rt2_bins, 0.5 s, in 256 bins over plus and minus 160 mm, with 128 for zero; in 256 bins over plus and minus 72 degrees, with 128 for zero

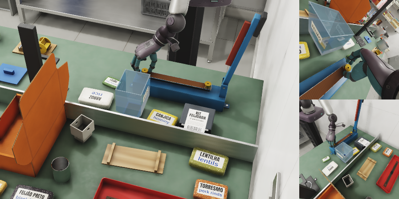R 553 -226 924, 1 -3 -100, 26 -97 3, 30, tips 15 24 125, 23 69 126, 6 69 125, -10 40 61, -21 39 55. Base. Camera 1840 -242 2055, -70 2 -71, 0 100 4

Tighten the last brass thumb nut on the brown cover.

0 127 129 127 128 129 181 175 128 128 128 128 128 128 128 128 128 128 128 130 128 128 130 128 128 128
